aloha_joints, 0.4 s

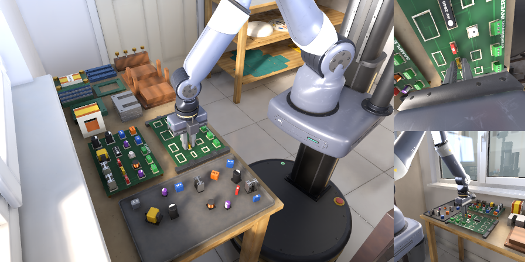R joints 25 48 97 -2 35 78, 441 -179 34, 0 -2 -100, -98 20 0, 15. Torso joints 487. Base. Camera 832 337 655, -48 -58 -66, -76 65 -2
[0.431, 0.833, 1.692, -0.028, 0.612, 1.366, 0.13, 0.487, 0.000, 0.000, 0.000]

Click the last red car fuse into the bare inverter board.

[0.405, 0.766, 1.712, -0.021, 0.659, 1.446, 0.13, 0.487, 0.000, 0.000, 0.000]
